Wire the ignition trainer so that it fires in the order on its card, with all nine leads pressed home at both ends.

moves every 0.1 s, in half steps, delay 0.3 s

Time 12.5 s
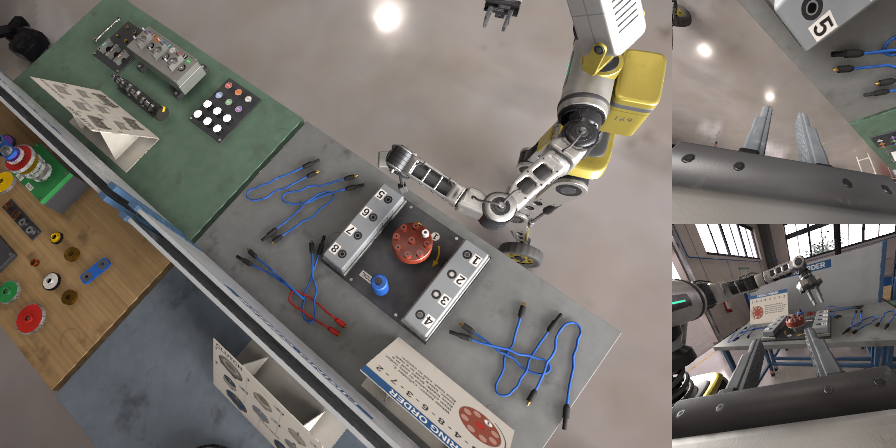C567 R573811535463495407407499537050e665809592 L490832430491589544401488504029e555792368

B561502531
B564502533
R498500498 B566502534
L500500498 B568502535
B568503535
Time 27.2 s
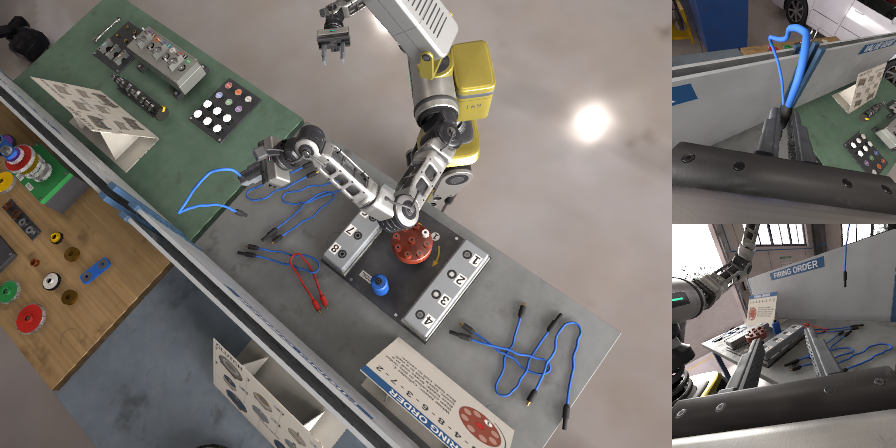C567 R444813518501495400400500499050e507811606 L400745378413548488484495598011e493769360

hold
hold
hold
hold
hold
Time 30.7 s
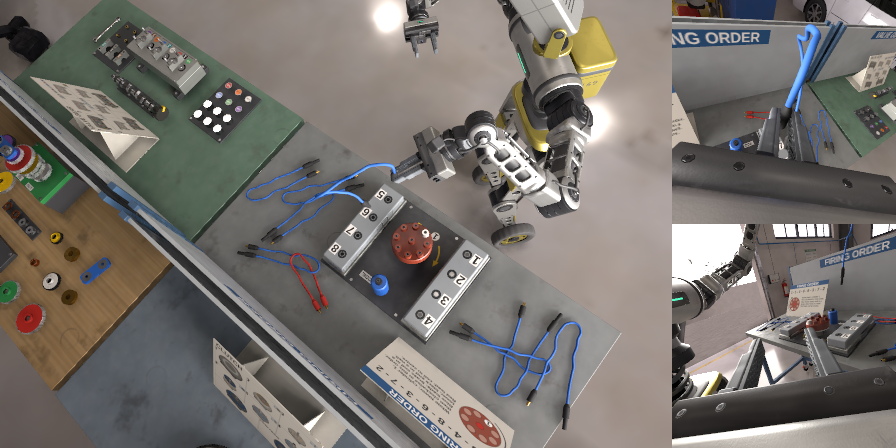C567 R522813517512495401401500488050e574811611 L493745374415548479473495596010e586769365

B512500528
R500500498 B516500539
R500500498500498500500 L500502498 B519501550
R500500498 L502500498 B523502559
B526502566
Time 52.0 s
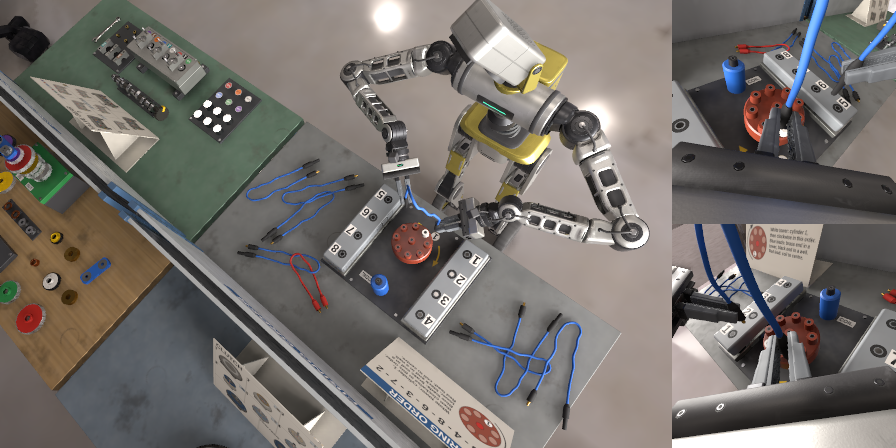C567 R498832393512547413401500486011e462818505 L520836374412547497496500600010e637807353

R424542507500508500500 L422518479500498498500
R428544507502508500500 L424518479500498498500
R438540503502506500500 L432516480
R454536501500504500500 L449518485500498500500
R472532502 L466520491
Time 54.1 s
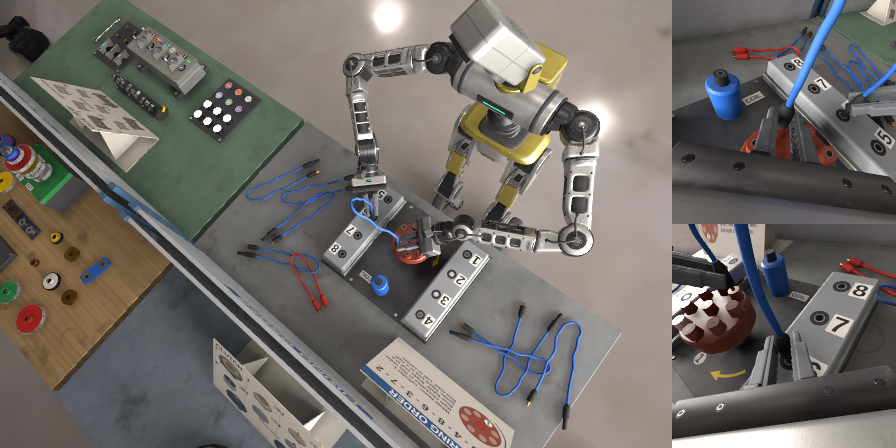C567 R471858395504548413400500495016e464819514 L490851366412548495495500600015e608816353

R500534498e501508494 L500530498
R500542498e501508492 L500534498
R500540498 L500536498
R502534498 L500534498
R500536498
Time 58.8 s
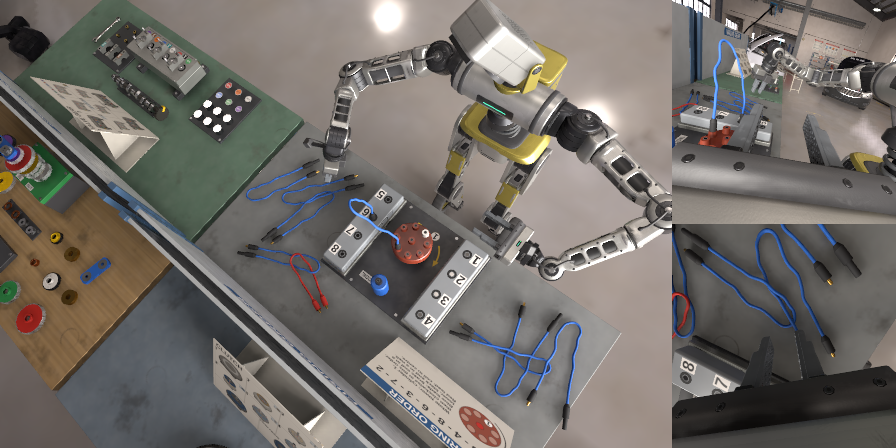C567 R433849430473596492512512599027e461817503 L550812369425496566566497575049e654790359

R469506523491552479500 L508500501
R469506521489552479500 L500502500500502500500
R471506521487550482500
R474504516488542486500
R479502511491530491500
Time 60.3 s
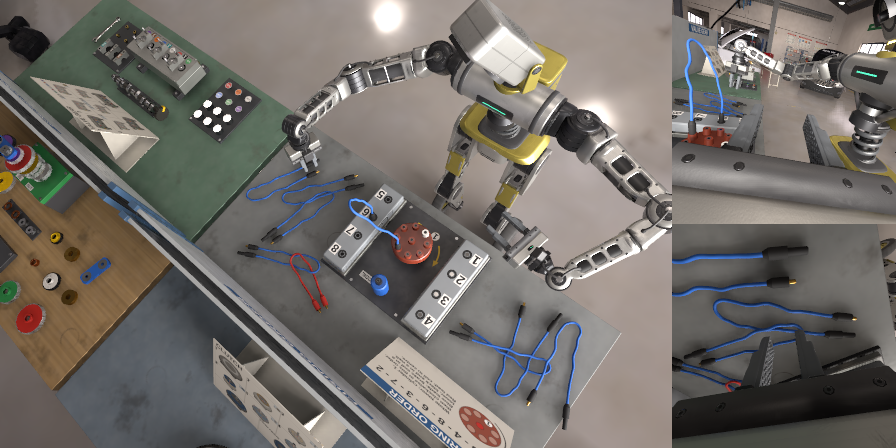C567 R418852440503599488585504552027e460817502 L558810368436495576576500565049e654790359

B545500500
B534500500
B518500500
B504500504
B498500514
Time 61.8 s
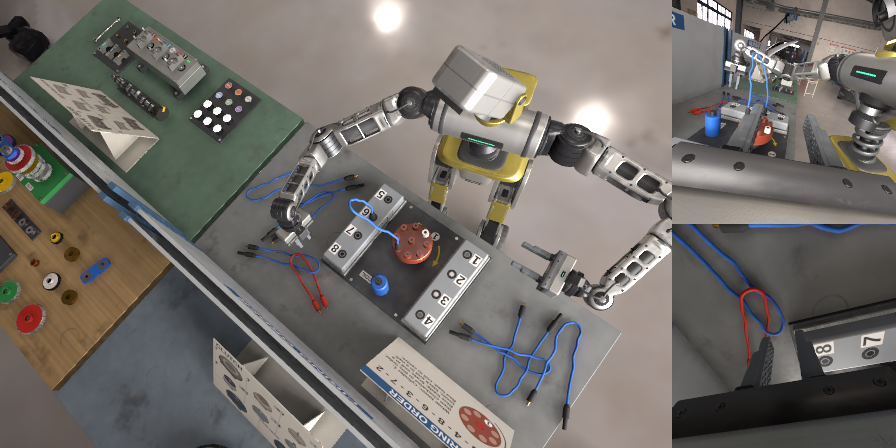C567 R417852369506599489565504576027e438817443 L573811344415495552552500585049e664790363

B501500538
R498500502 B501500524
L498500498 B501500510
R496500503
hold
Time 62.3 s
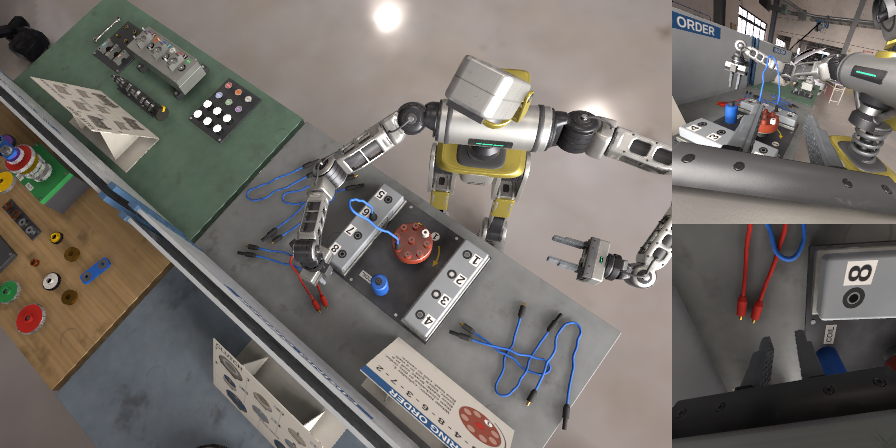C567 R434852341508599491549504587027e441817416 L592811347406495535535500594049e679790385

hold
L500500500
hold
hold
R499512492492508503500 L488500502
R493524483483518505500 L476500504
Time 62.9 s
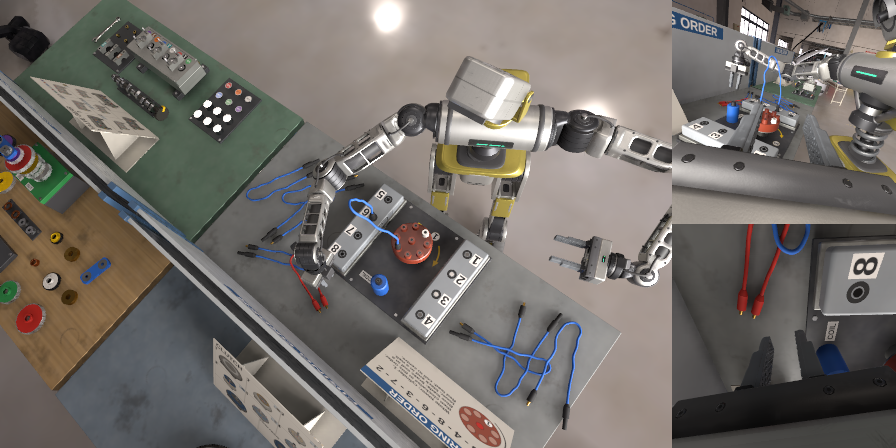C567 R435852340508599491548504588027e441817414 L593811347406495534534500594049e680790386

R480532475478528501500 L475500506
R467536471479536493500 L479500505
R453530471483538480500 L488498502
R445524472485536468500 L496498501
R453530471485534466500
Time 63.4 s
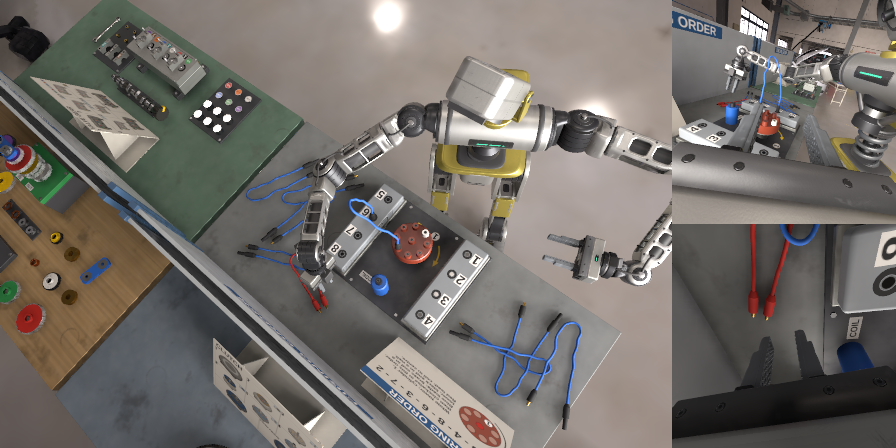C567 R432858336505597477562515577027e441819418 L588811348406495534534500594049e679790385

R469540468485528468500 L500500500
R484538472487520478500
R495530481490512487500
R501518492495506495500
hold
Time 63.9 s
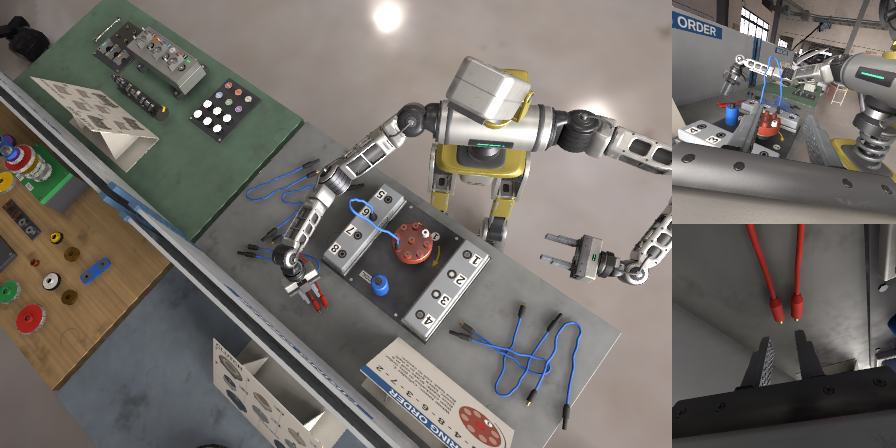C567 R420867328522589460585503553027e444822413 L587810348406495534534500594049e679790385

R500500498
hold
hold
R500518498500498500500
R497536494500496500500
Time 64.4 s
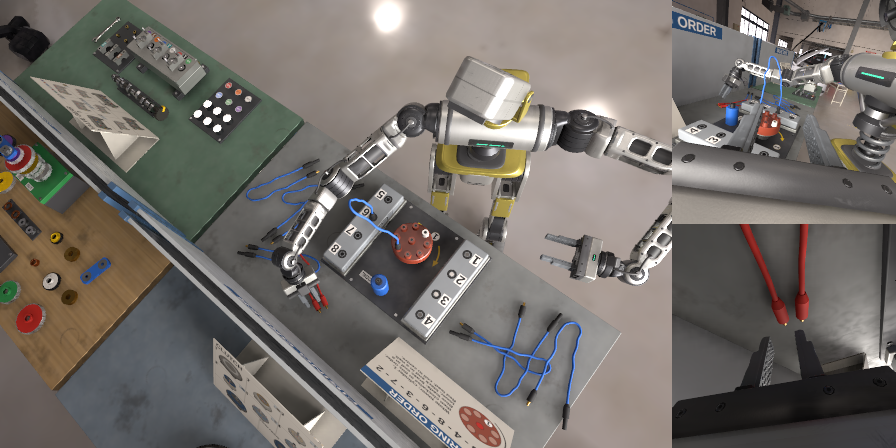C567 R420870326523587456587501549027e446823411 L587810348406495534534500594049e679790385

R497538492502496502500
R499528494502496502500
R500518498
R500514500
R500512500
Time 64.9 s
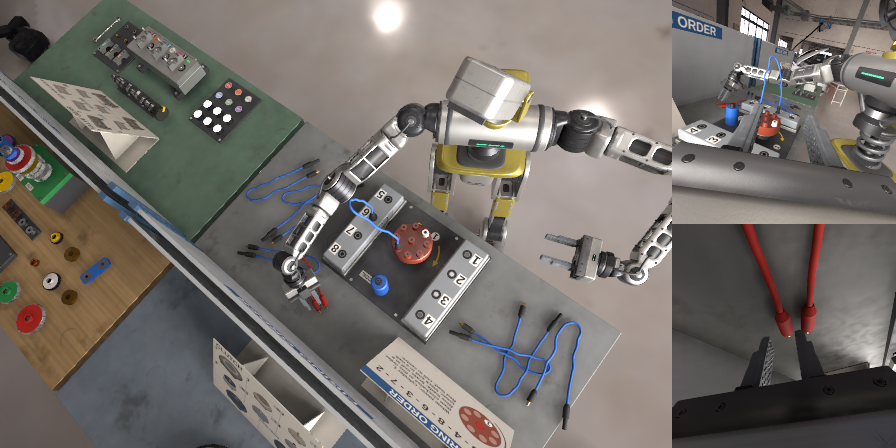C567 R419877325524587458586501551027e448823407 L587811348406495534534500594049e679790385

R500510500
R500510500
R500510500
R500510500
R500508500
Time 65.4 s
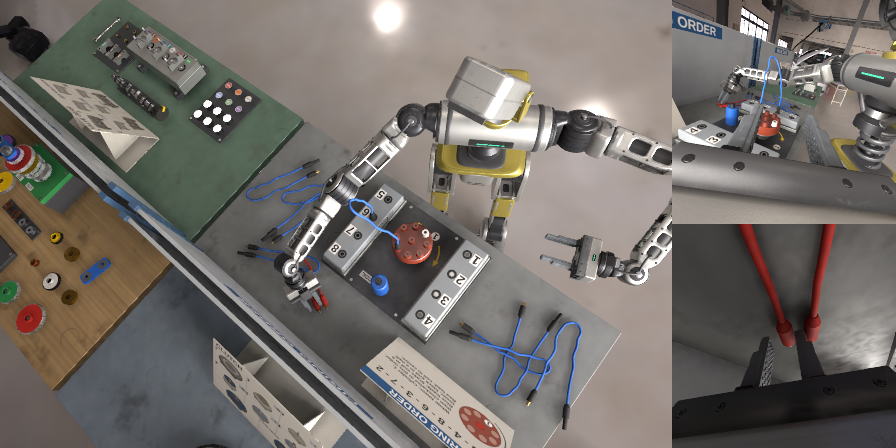C567 R419881325524588458586501552027e449823405 L587810348406495534534500594049e679790385

R500504500
R500502500500500500473
hold
hold
hold
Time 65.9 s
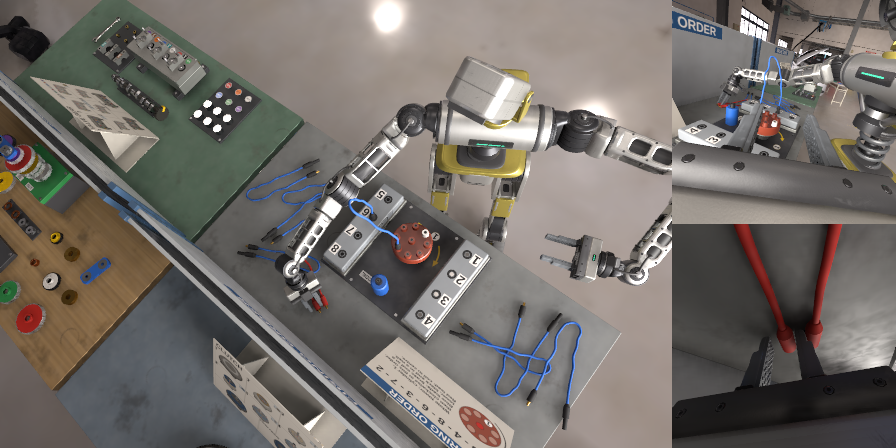C567 R420883325524587458586501552026e450824404 L587810348406495534534500594049e679790385

R500496500
R500480500
R500464502
R503454504
R505450503500498500500
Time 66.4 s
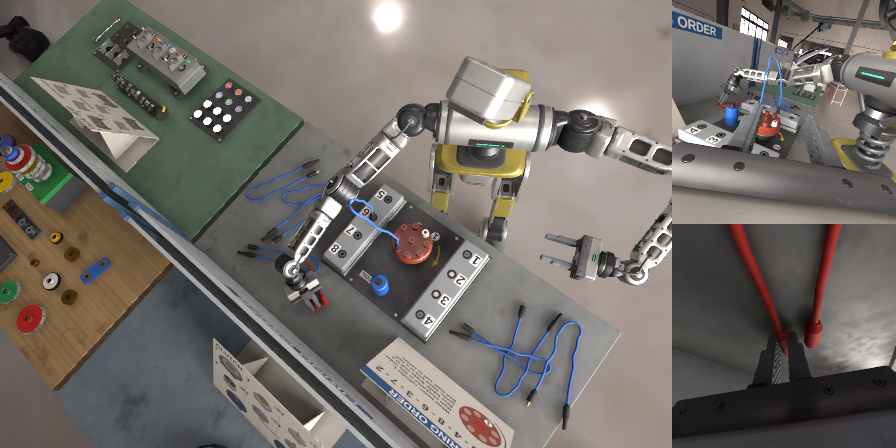C567 R420882325524588458586501552011e450824404 L587811348406495534534500594049e679790385

R505450505503488504500
R504454512505476507500
R505464517506462511500
R503474522507452517500
R501480522507446519500
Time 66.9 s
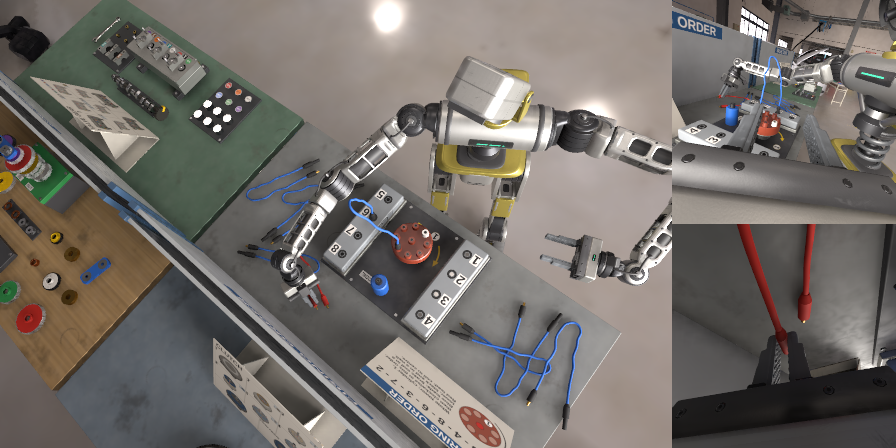C567 R420869326525589461582502557011e446821408 L587810348406495534534500594049e679790385

R503480522505446519500
R504480524503446522500
R500478524499446522500
R501478520497446521500
R501480520495446521500
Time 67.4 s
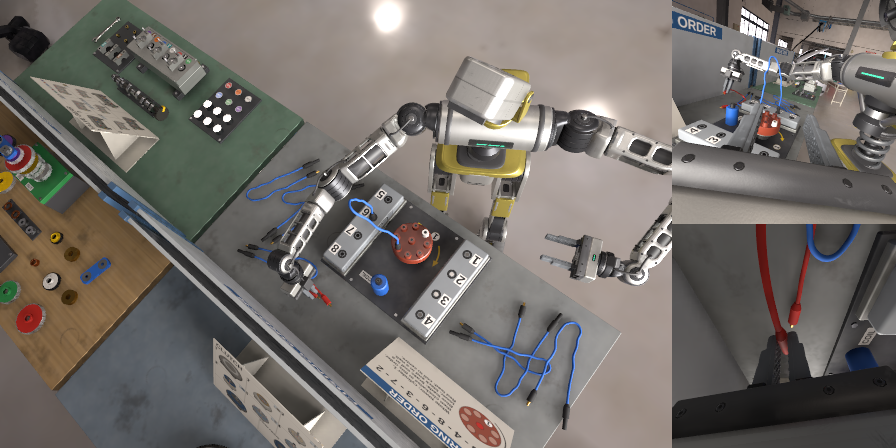C567 R421862332524594477546510588011e445816406 L587811348406495534534500594049e679790385

R501478520493446519500e488502526
R501476520491446520500
R501476518489446518500
R501474518489446518500
R501470518486446516500
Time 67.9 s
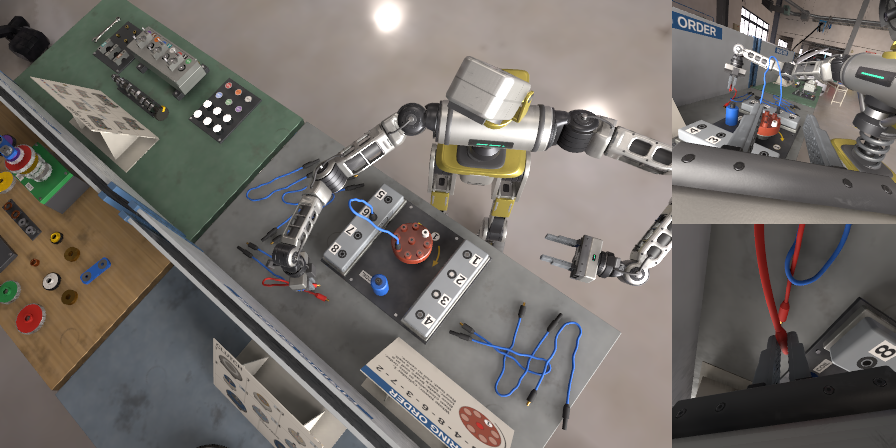C567 R421856337514597483492519598011e442815412 L587810348406495534534500594049e679790384

R500466516486446516500
R500462516484446515500
R500458516482446515500
R498454516482446515500
R498448516482446515500
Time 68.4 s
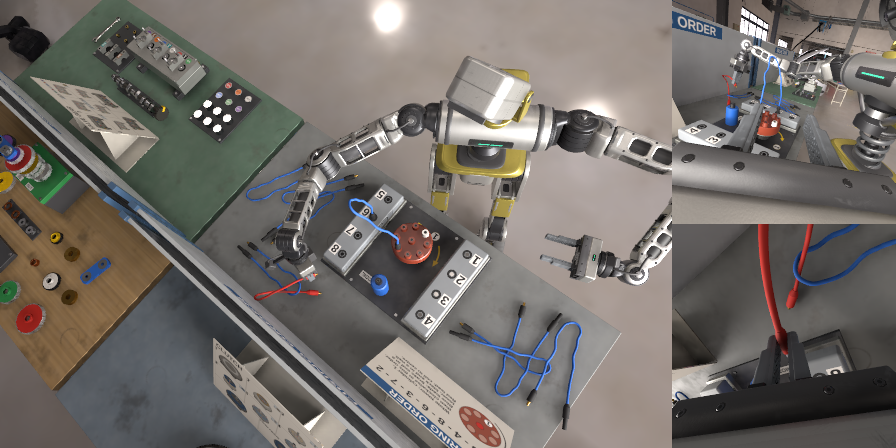C567 R422848342508597476441524577011e437812422 L587810348406495534534500594049e679790384

R496442517480448517500
R496436515480452517500
R494432513480454515500
R494432511478458515500
R493432509478462517500
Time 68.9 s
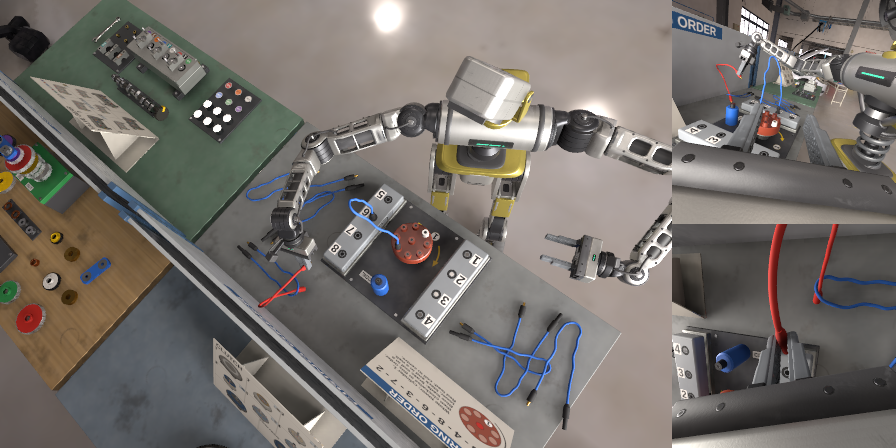C567 R421833347509593463408522533011e433807433 L587811348406495534534500594049e679790384

R491430509478466517500
R489428508478470515500
R489428506478472515500
R488428504478474517500
R490428503478474517500
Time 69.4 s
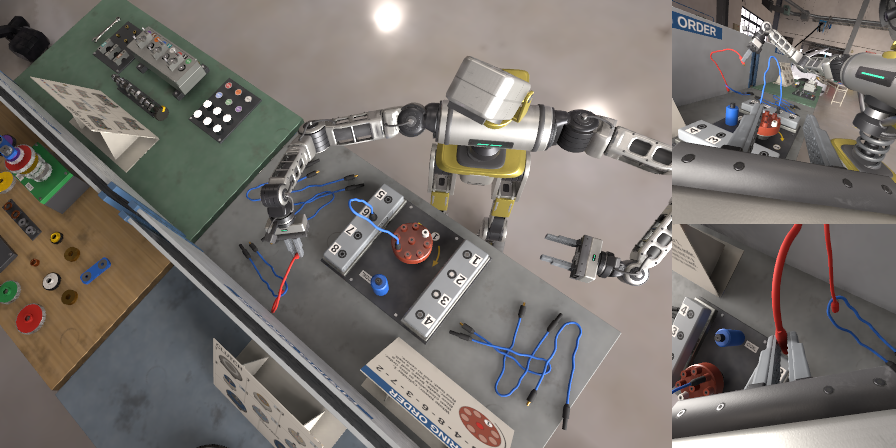C567 R419814350511585449401509494011e432801439 L587810348406495534534500594049e679790384

R490428503478474515500
R490428503476474514500
R491428505475474512500
R493428505475474512500
R493428505475474510500
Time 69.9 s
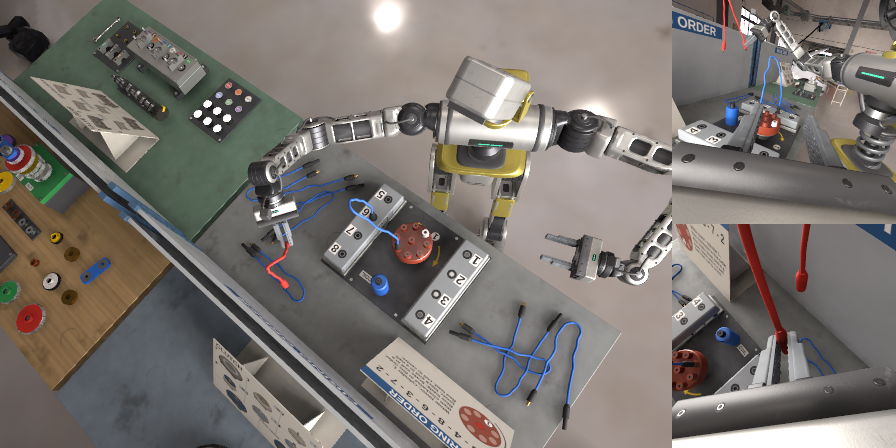C567 R416794351514575435406490468011e432798439 L587810348406495534534500594049e679790384

R493430505477474508500
R494440503481476507500
R496456503485482506500
R498476500490490503500
R500492500
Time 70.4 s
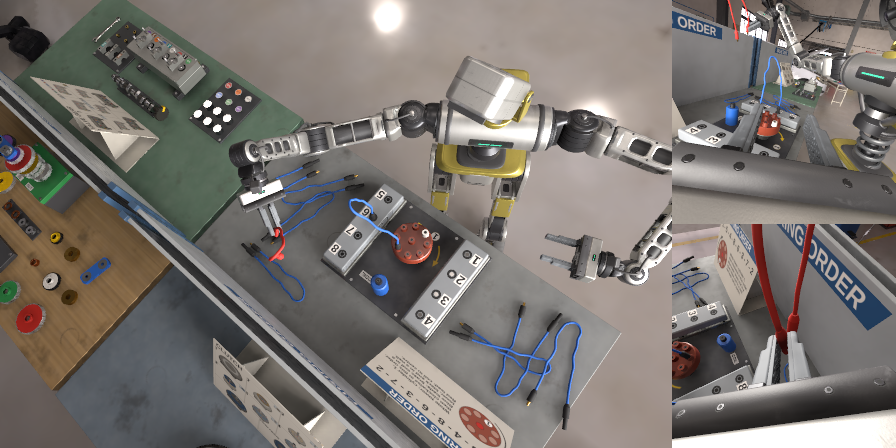C567 R414774353525560424418472450011e432795432 L587810348406495534534500594049e679790384

hold
hold
hold
hold
hold
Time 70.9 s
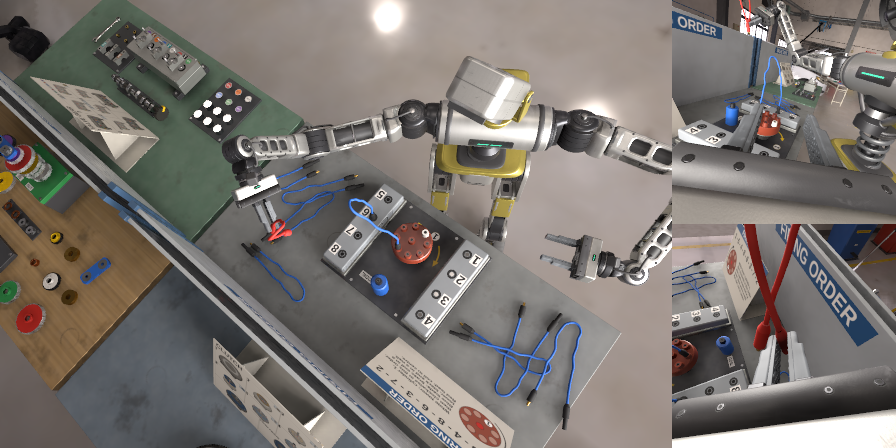C567 R414770353529556423422467447011e433793428 L587811348406495534534500594049e679790384

hold
hold
hold
hold
hold
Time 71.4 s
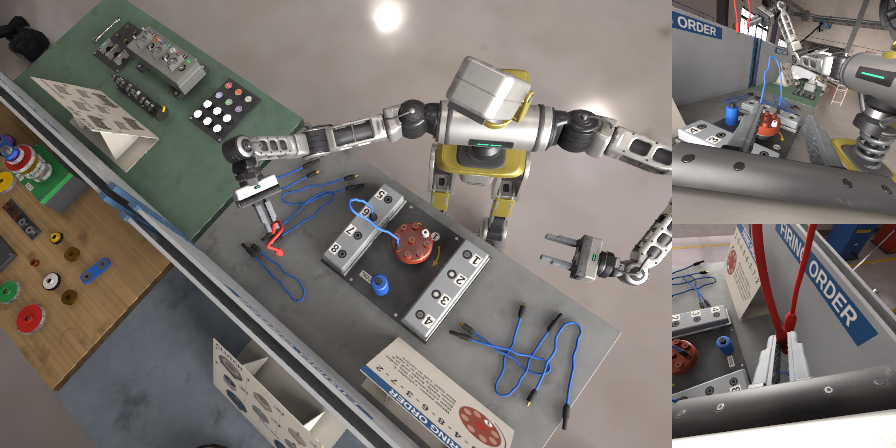C567 R414770353529556423422467447011e433793428 L587810348406495534534500594049e679790384

hold
hold
hold
hold
hold
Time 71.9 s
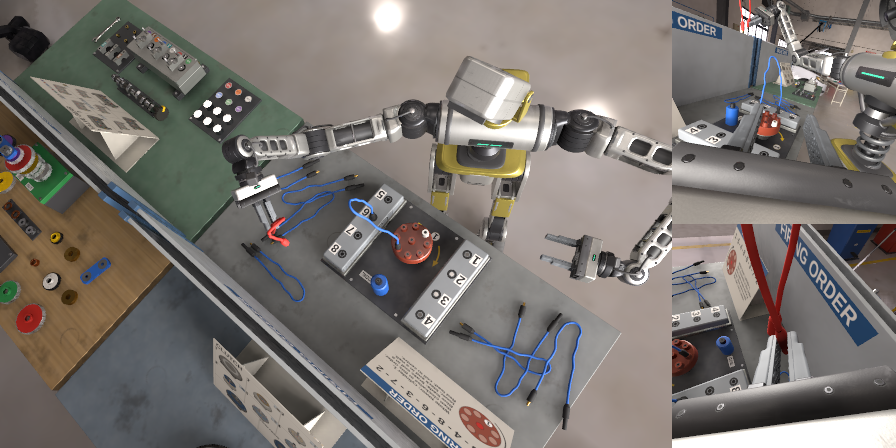C567 R414770353529556423422467447011e433793428 L587810348406495534534500594049e679790384

hold
hold
hold
hold
hold
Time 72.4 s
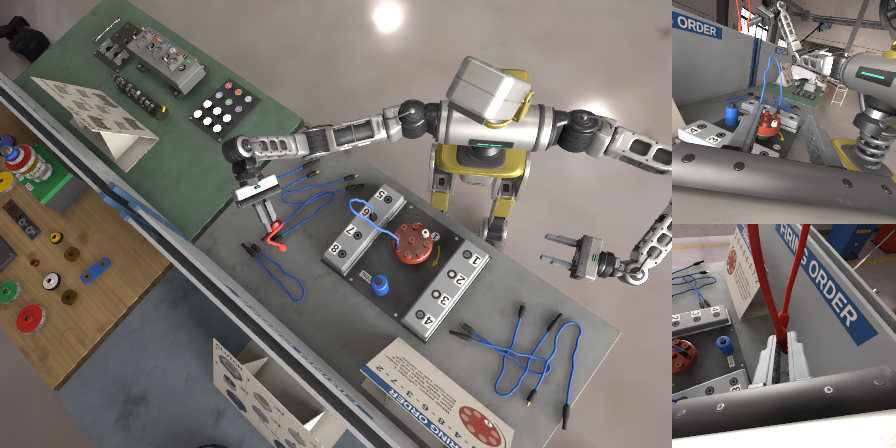C567 R414770353529556423422467447011e433793428 L587810348406495534534500594049e679790384

hold
hold
hold
hold
hold
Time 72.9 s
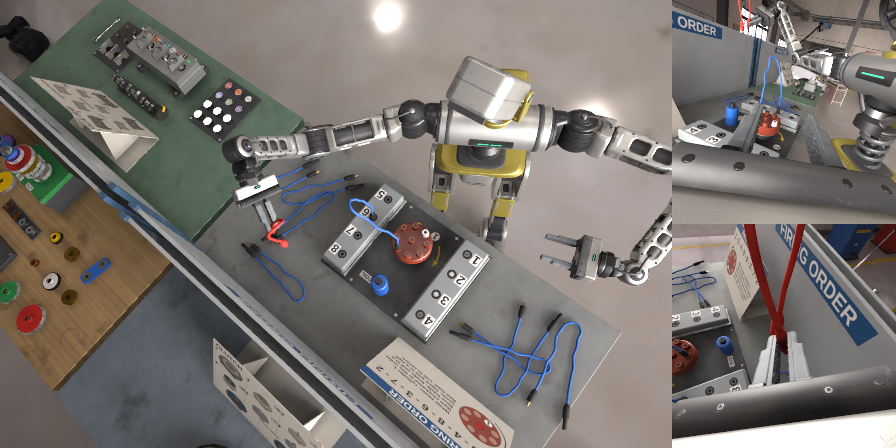C567 R414770353529556423422467447011e433793428 L587810348406495534534500594049e679790384

hold
B500500494
B500500482
R498500502 L498500500 B500500466
R497500505 B500500452
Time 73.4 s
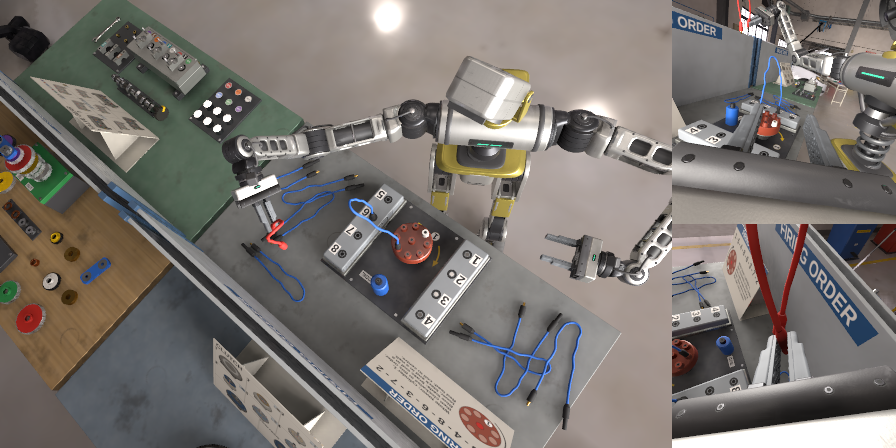C567 R414770353529556423422467447011e433793428 L587811348406495534534500594049e679790384

B500500442
R498500502 L498500500 B500500435
B500500432
B500500434
B500500440
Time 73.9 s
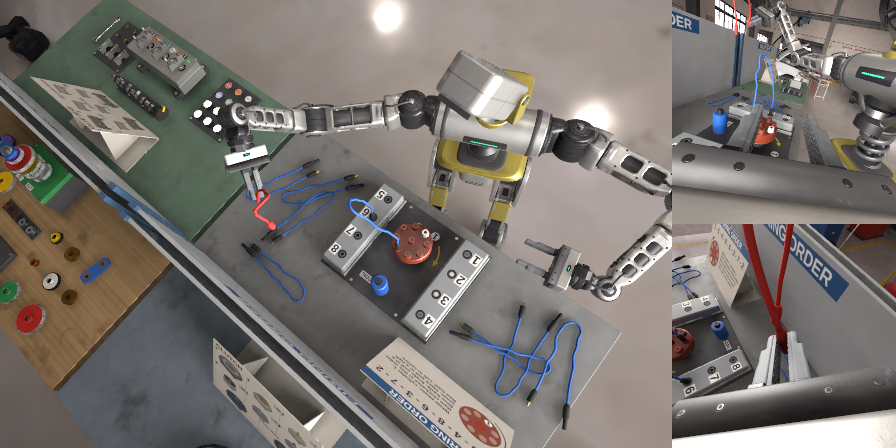C567 R400770380516556419414467461011e432793447 L570811346413495550550500587049e669790368

B500500450
B500500462
R502500498 L502500500 B500500477
R501500496 B498500491
L504500497 B488500494
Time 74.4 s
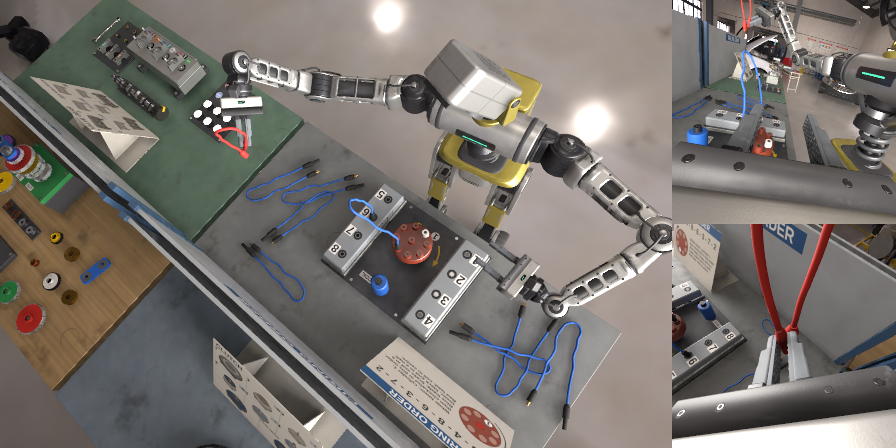C567 R389770419497556417407467481011e436793478 L547811347427495568568500573049e648790345

B473500488
B459501480
L501496508 B451501476
B452501476
B459501480
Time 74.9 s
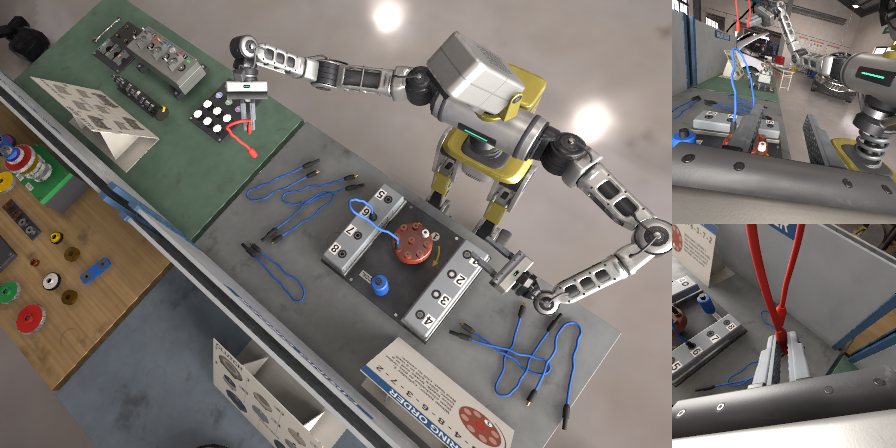C567 R393770433493557418407467486011e441793490 L547811353431495572572500570049e645790345

R499502494 L500502498 B473501486
R499502494 B489500494
hold
hold
hold
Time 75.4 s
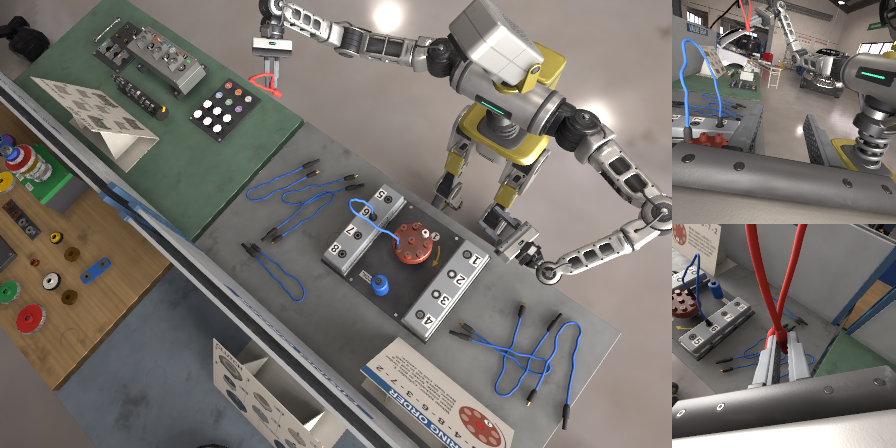C567 R406769465486556418406467493011e459793518 L553810373436495577577500564049e651790357

hold
hold
hold
hold
hold
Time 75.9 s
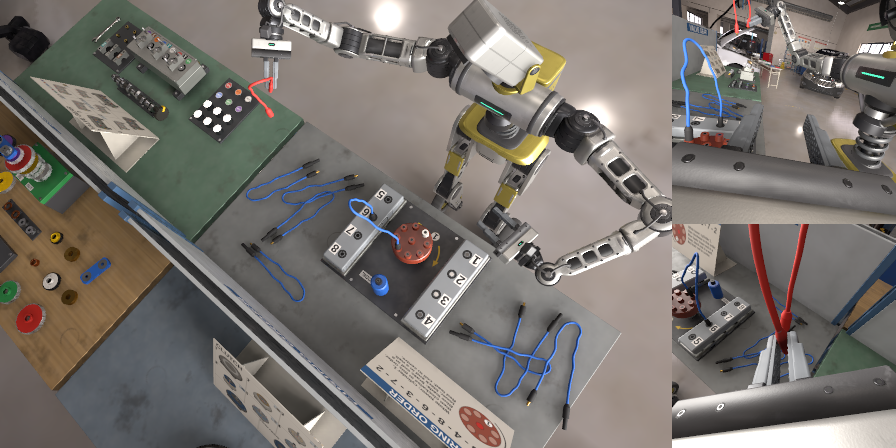C567 R405770463486556419406467493011e459793518 L553810372436495577577500564049e651790357

hold
hold
hold
hold
hold
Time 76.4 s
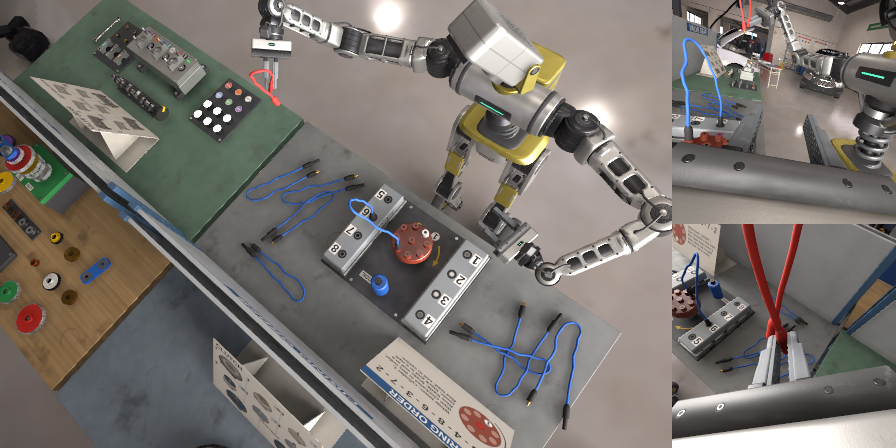C567 R405770463486556419406467493011e459793519 L553811372436495577577500564049e651790358

hold
hold
hold
hold
hold
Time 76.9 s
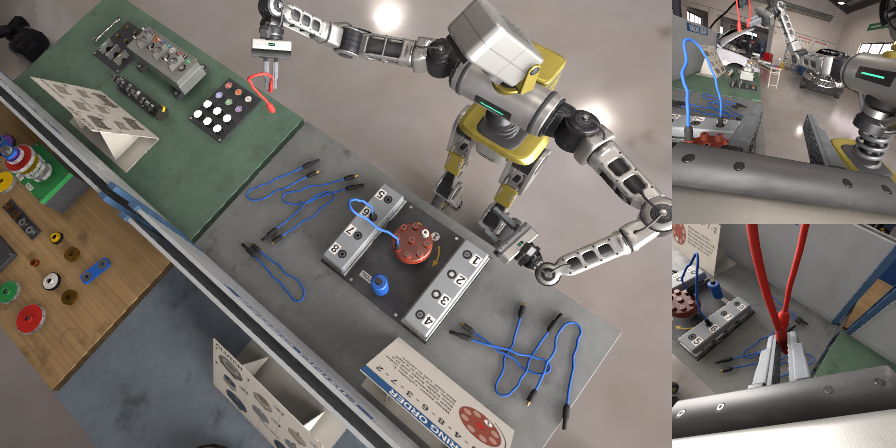C567 R405770463486556419406467493011e459793519 L553811372436495577577500564049e651790358

hold
hold
hold
hold
hold
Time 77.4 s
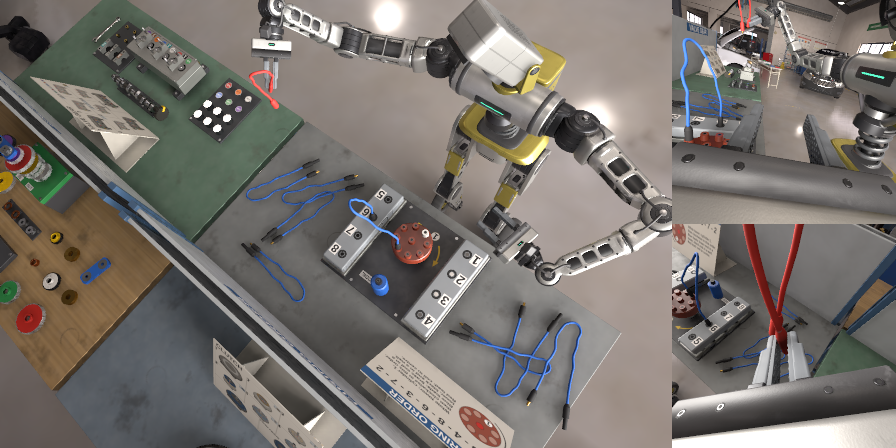C567 R405770463486556419406467493011e459793519 L553811372436495577577500564049e651790358

hold
hold
hold
hold
hold
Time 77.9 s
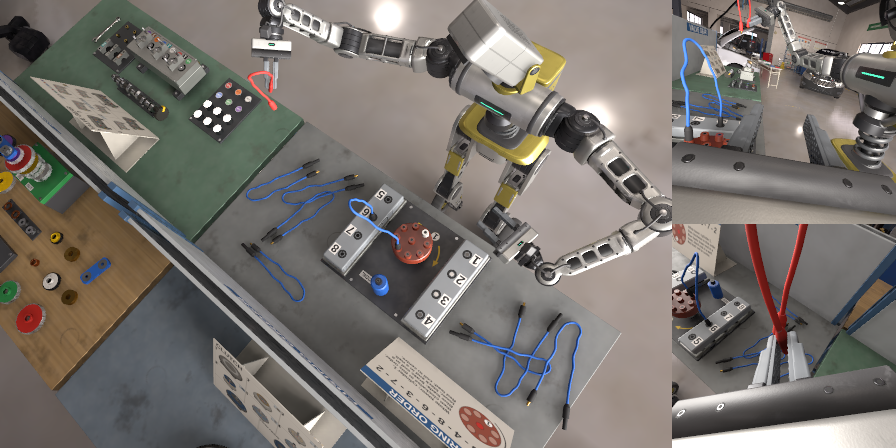C567 R405770463486556419406467493011e459793519 L553811372436495577577500564049e651790358

R519506493500494498500 L500500500500500500535
R542512484501486496500
R565518474503480493500
R582522467505474491500
R594526464504470489500
R599528461504468489500
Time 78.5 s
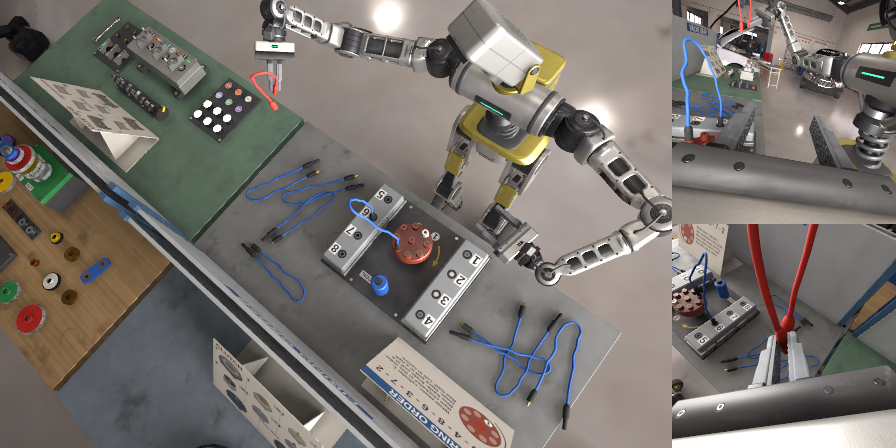C567 R410771461491557418406469488011e460794520 L553811372436495577577500564082e651790358

R600528463504468489500
R600526463504470489500
R600526463504472489500
R598528463503474491500
R598528463501476492500
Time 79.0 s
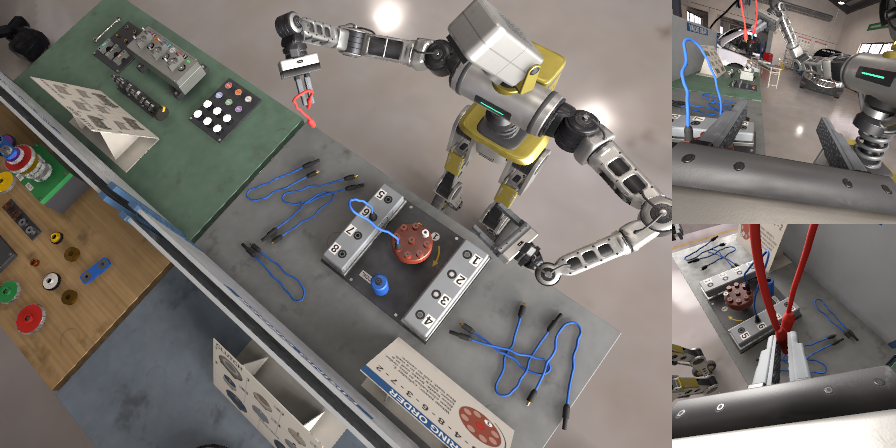C567 R435778451518560422410478462011e462799524 L553811372436495577577500564084e651790358

R598528465501478492500e501526494
R596528465501480492500
R596528465500482490500
R596528465499482490500
R596528465499482492500
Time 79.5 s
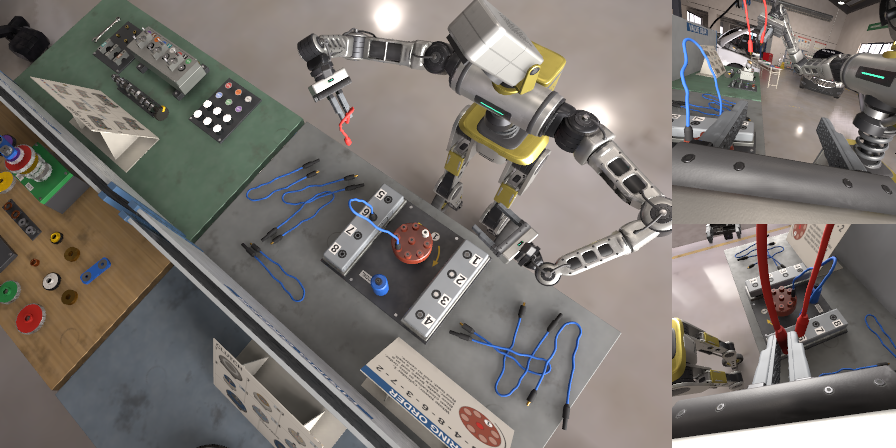C567 R462786441540560431420486441011e462805524 L553811372436495577577500564084e651790358

R596528465499484492500
R596528465499486492500
R594530466499486492500
R594528466499486492500
R594528466499488492500
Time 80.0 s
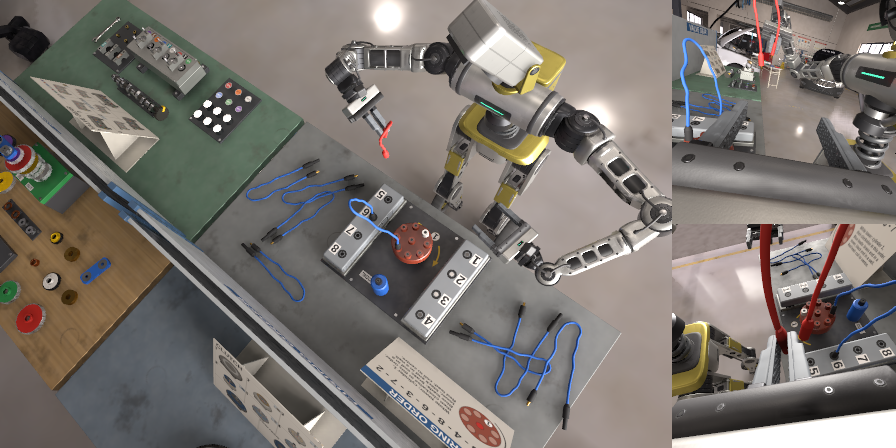C567 R489794432556557439430492429011e462812518 L553811372436495577577500564084e651790358

R594528466499488492500
R588526466499488492500
R578522470499490494500
R561516479499492494500
R540512486499494496500
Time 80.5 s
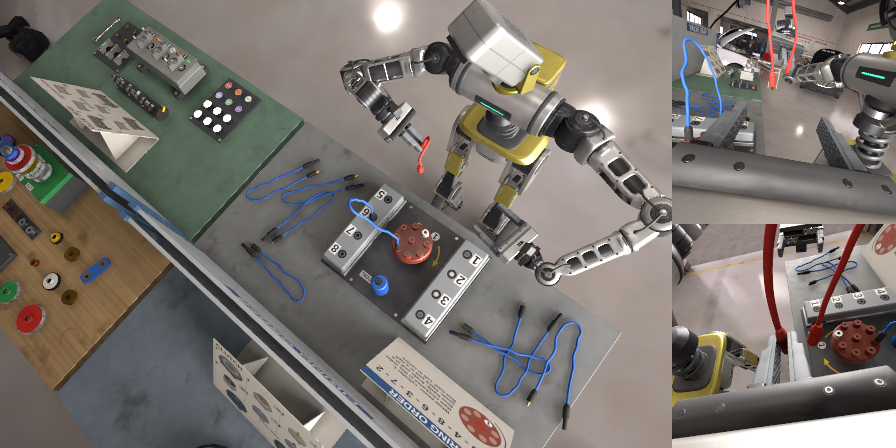C567 R515803423567552448440497420011e461820504 L553811372436495577577500564084e651790358

R519506491
hold
hold
hold
hold
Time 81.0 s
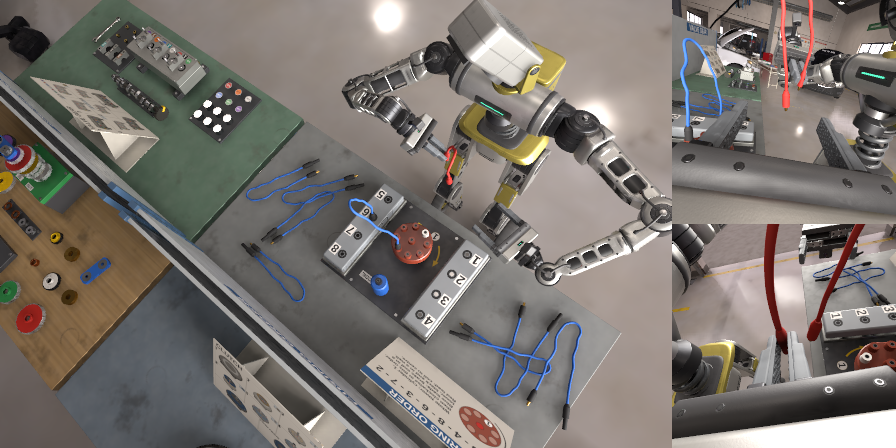C567 R530807417573549453445500416011e462825493 L553811372436495577577500564084e651790358

hold
R500500498
hold
hold
hold
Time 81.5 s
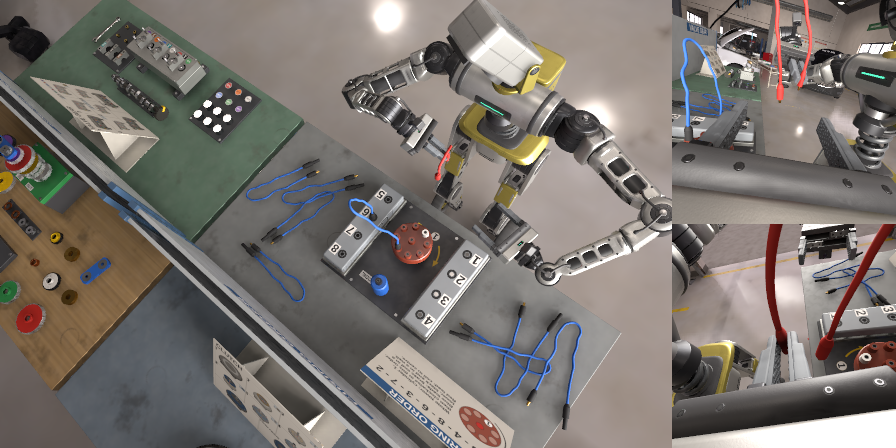C567 R530807417573549452445500416011e462825493 L553811372436495577577500564084e651790358

hold
hold
hold
hold
hold
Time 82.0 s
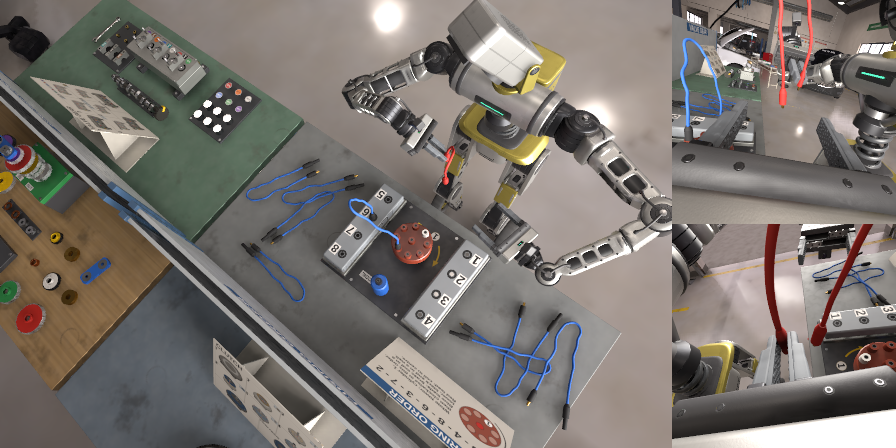C567 R530807417573549452445500416011e462825493 L553811372436495577577500564084e651790358

hold
hold
hold
hold
hold
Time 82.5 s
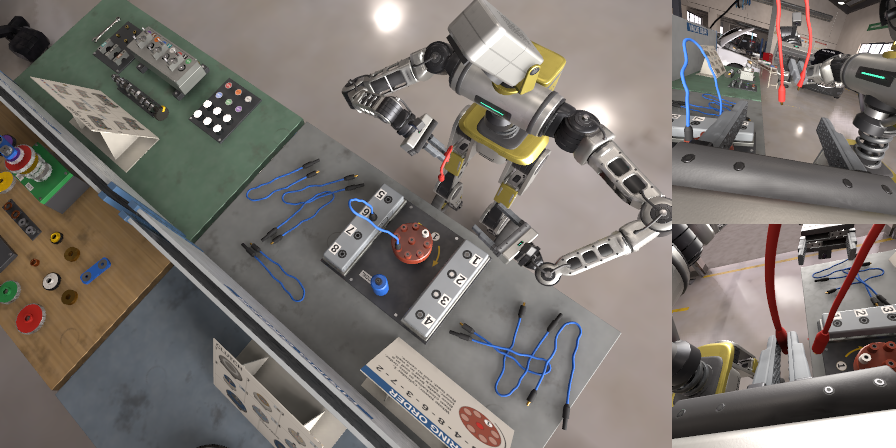C567 R530807417573549452445500416011e462825493 L553811372436495577577500564084e651790358

hold
hold
hold
hold
L490502514497498494460
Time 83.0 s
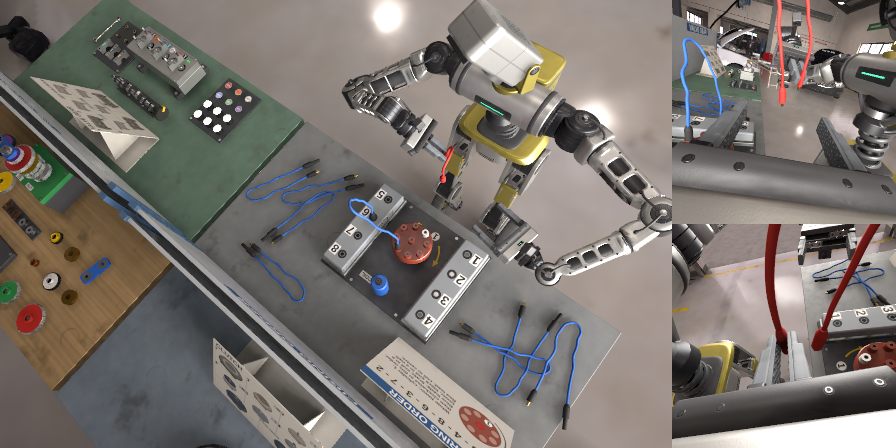C567 R530807417573549452445500416011e462825493 L553811372436495577577500564084e651790358

L476504528494498487460
R498500500 L464504544491496479460
L454506558488494472490
L447506567487494468500e472466490
L445506567487496468500e453456485
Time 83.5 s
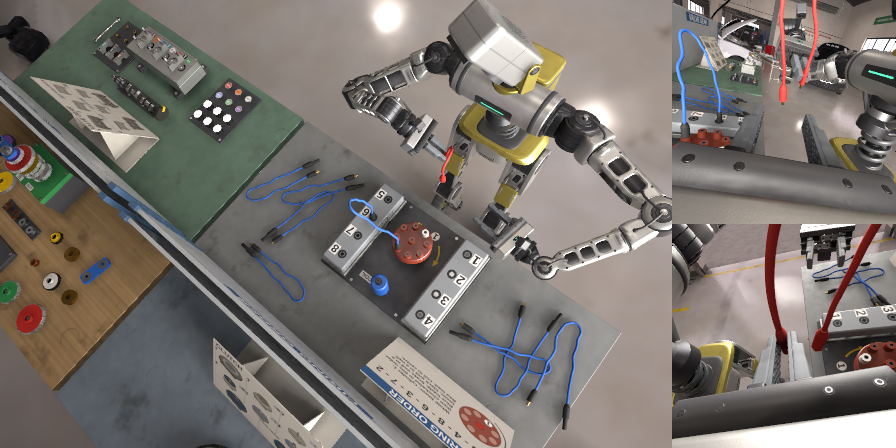C567 R530807417573549452445500416011e462825493 L549811376435501576576497565037e650790357

L449508562487496470500e447450486
L456506557490498471500
L468504543493498479500
L480504527496498486500
L490502514
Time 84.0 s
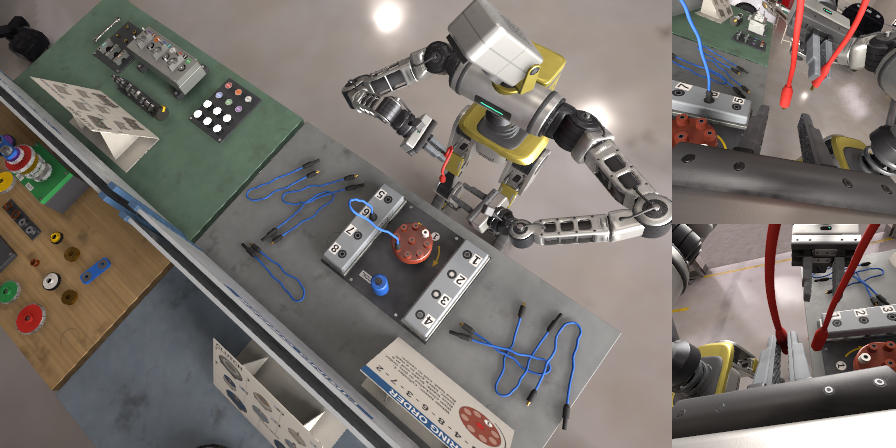C567 R529807417573549452445500416011e462825493 L535813394437529572570483569036e641780354

L496500503500500498500
L500500500
hold
hold
L491504507
